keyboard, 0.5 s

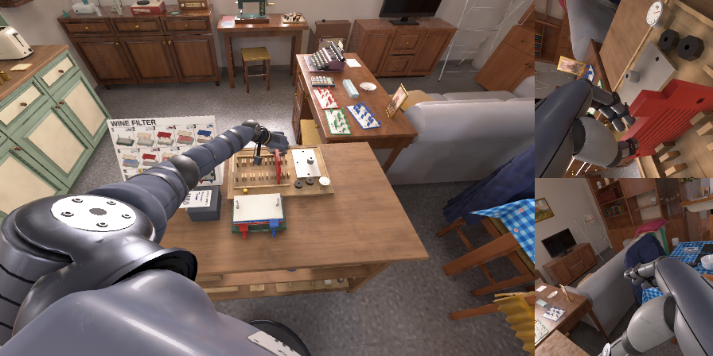R 575 217 -39, -17 48 86, 93 -22 30, 96, tips 15 -12 123, 21 106 124, 4 106 125, -13 107 122, -28 104 102. L 42 653 676, -3 89 45, -100 0 -7, 14, tips 15 -32 125, 24 -62 125, 6 -62 126, -10 -40 66, -21 -39 60. Base. Head 35 51. Camera 783, 0 77 63, 100 0 0

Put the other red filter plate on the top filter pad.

L> f14
